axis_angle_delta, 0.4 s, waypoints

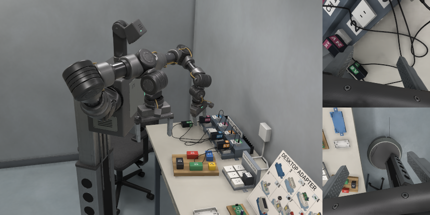R 331 -350 500, 0 0 -100, -77 -64 0, 110. L 324 528 134, 8 26 -96, -39 -88 -27, 82. Base. Camera 716 -1465 1179, -28 86 -43, 95 31 1

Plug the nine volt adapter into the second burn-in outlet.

right position: 0.0 0.0 0.0
left position: -8.3 6.7 -2.0; rotation: 0.23 0.75 -0.62 26.3
base: 0.0 0.0 0.0
